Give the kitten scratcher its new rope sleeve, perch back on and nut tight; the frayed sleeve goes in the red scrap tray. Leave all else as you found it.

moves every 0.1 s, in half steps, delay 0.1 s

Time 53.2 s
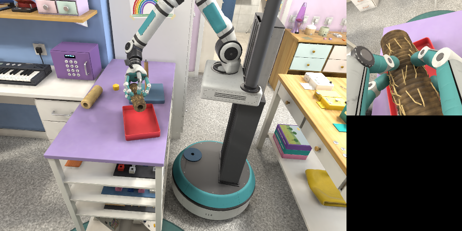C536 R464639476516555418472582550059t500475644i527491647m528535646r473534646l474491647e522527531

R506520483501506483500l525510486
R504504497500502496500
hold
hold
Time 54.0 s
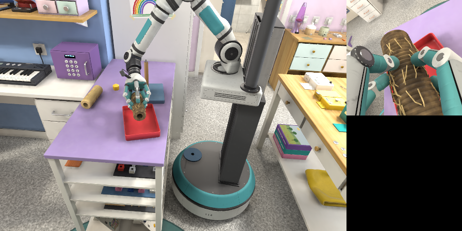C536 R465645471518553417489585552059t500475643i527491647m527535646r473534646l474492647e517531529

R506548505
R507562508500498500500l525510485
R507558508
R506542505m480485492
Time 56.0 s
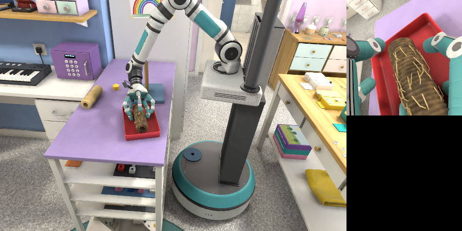C536 R467659473519553417488585552114t500444647i553483647m541557646r460556646l447483647e509539529

Rt500488500i512496500m506507501r494507501l489496500
Rt500488500i511496500m506509500r493508500l489496500
R504496502t500490500i510497500m508512499r493510500l490497500
R504476502m508513498r493511499
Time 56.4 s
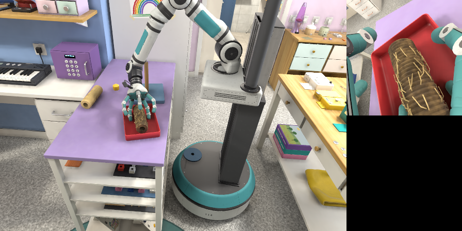C536 R467659473519553417488585552130t500431647i565479647m545560648r455560648l435479647e509539529

R501448503m508513497r494511498
R495412506499502502500m503506498r498503498
R486388511499502506500m498498500r502498500
R472386522499506511500m496495501r503496501
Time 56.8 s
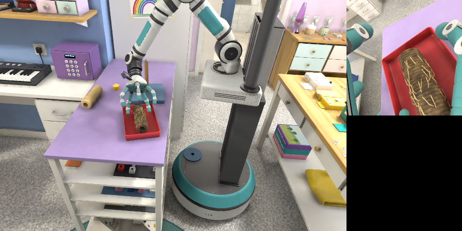C536 R465645473517553417488585552150t500427647i570477647m553572646r449570646l431478647e515533529

R455396534499512513500m496495501r503496501
R433420548499518511500m497496500r503496500
R415448559499520506500m498497500
R403470565499522502500m498497500r502497500
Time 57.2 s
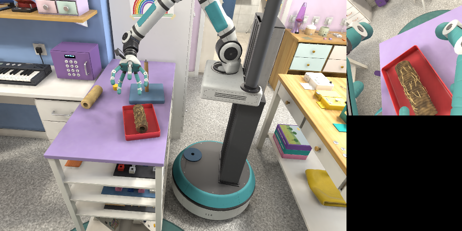C536 R453625482504555416487583554141t500426647i570477647m548566647r453565647l430478647e527524533

R400484568498522499500r501498500
R401492568498522499500m499498500r501498500
R401498568498520499500m499498500r502498500
R401506568499520497500m498497500r502498500
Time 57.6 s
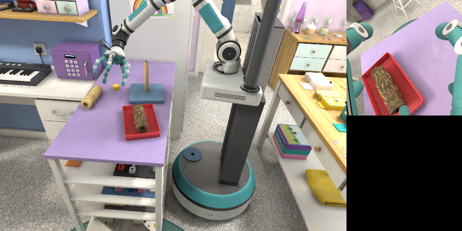C536 R430622497491554416496584554137t500426647i570477647m546564647r455562647l430478647e520529539

R400516568499520497500r502497500
R403530565499518497500m498497500
R408544563497516496500
R419562555497514496500
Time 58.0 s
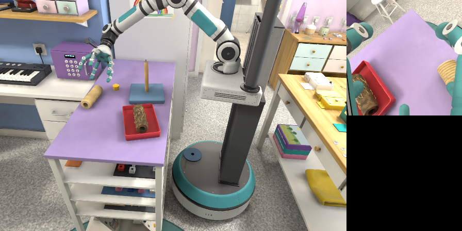C536 R407627512482554418506584553132t500426647i570477647m544561647r457560647l430478647e508541546

R434576546498514495500
R455570530498510495500
R476554518499506497500
R492530507
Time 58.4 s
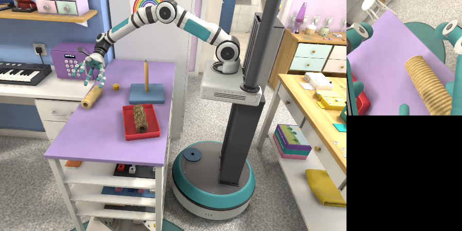C536 R394642520478553418514585551131t500426647i570477647m544560647r457560647l430478647e497560551

hold
hold
hold
R503522499500494500500
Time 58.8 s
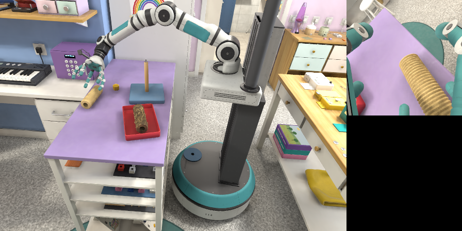C536 R393644521477553418514585551131t500426647i570477647m544560647r457560647l430478647e495563552

R505544498500488500500
R507550499498488499500
R507540499500490500500t500501500m499498500r501499500
R504530500499494502500t500504500i496501499m497496500r503496500l503501499
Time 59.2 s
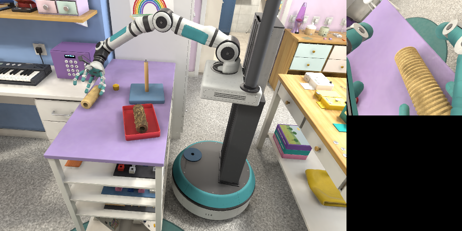C536 R394654520484553417511585552131t500426647i570477647m544560647r457560647l430478647e493571552

R503520499499498502500t500507500i493502499m495493500r505493500l507502499
R504518502t500510500i491503500m494491500r506492500l509503500
R502514501t500509500i490503500m493491500r507491500l510503500
R502514501t500506500i489503500m493491500r507491500l511503500
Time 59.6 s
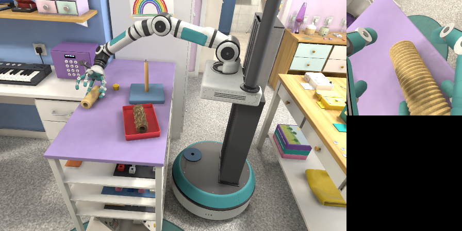C536 R394659520485553416509585552113t500435647i563480647m538552646r462552647l438480647e491576553

R502512501t500505500i489504500m493491500r507491500l511504500
R502510501t500505500i489504500m493490500r507490500l511504500
R504508502t500506500i489504500m500501500r504494500l511504500
R504508502t500507500i489504500m501503500r499502500l511504500
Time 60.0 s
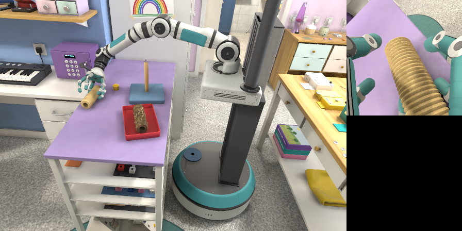C536 R394662520485553416509585552093t500442647i550484647m532542647r468542647l450484647e490578553

R502508501t500509500i489503500l512504500
R502506501t500510500i488503500l512504500
R504506502t500511500i488503500l512503500
Rt500511500i489504500l511503500
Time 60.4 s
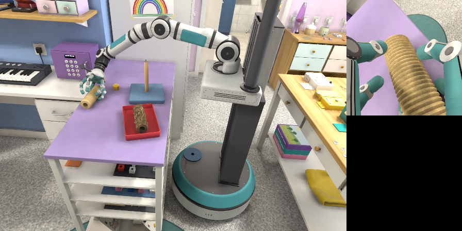C536 R394663520485553417509585552087t500455647i535488647m533544646r467543647l466489647e490580553

R503506499t500511500i489504500l511503500
Rt500511500i495502500l505502500
Rt500511500i495502500l505502500
Rt500506499i498501499m498500500r502500500l502501499
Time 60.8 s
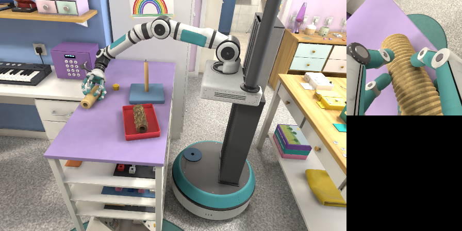C536 R394664520485553417509585553077t500467647i526491647m533542646r467542646l474491647e490580553

Rt500502498i493502497m494495500r506495499l508503497
R503504499t500505496i486504493m489488498r511488497l515505492
Rt500511494i480507489m485482495r515482494l522508488
Ri480507489m487484495r514483495l523509488
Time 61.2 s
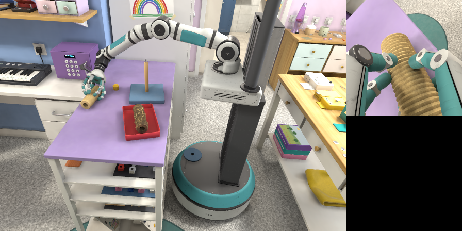C536 R394664520485553417509585552063t500476643i523491646m529537646r471538646l475490647e490581553

Rt500506497l522509487
R503494499r514485495
R504470500t500501500l523510487
R506440501m487487495
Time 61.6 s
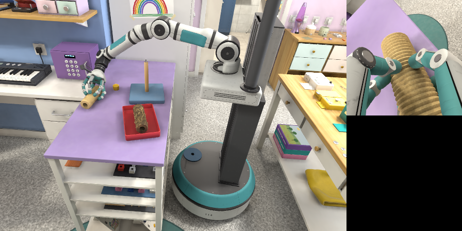C536 R394664520485553416509585552058t500481641i523491646m529535646r470536646l476490647e490580553

R523414507505498498500l522510487
R545404512512496497500i479507488
R559406517528490493500
R565418517544484487500
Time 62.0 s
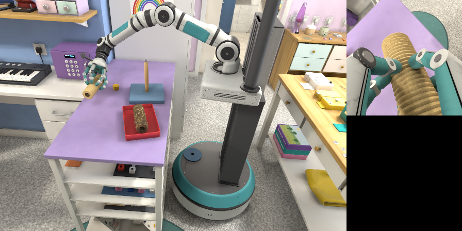C536 R403644522489562422509578561058t500481641i523491646m529535646r470536646l476490647e498558551

R568426515552482484500
R570430515555484486500r515486494
R570434515555484491500
R568436515556484493500
